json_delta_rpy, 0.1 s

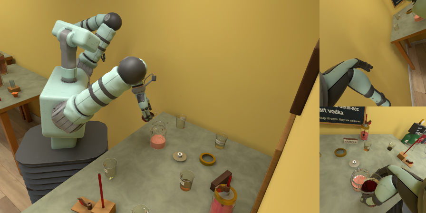R 397 -75 170, 41 22 -88, -17 -93 -32, 44, tips 13 11 104, 18 66 105, 3 68 105. L 131 434 260, 0 0 -100, -100 0 0, 81, tips 13 10 103, 18 -89 104, 3 -89 105. Camera 240 -990 759, 19 84 -51, 98 -19 5

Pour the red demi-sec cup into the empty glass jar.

{"right": {"position": {"x": 0.6, "y": -0.7, "z": 0.1}, "rotation": {"roll": 0.2, "pitch": 0.2, "yaw": -0.1}, "grip": 0.36}}
